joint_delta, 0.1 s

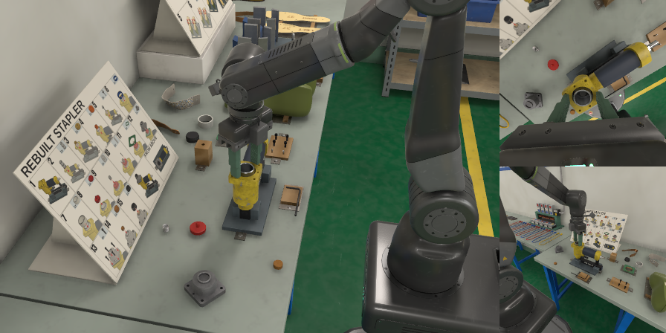R joints -1 19 100 0 61 31, 447 -59 962, 0 0 -100, -50 -86 0, 51. Torso joints 403. Base. Camera 261 821 1673, 15 -77 -62, -98 -20 1

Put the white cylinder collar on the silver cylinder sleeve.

R518495470500534482500
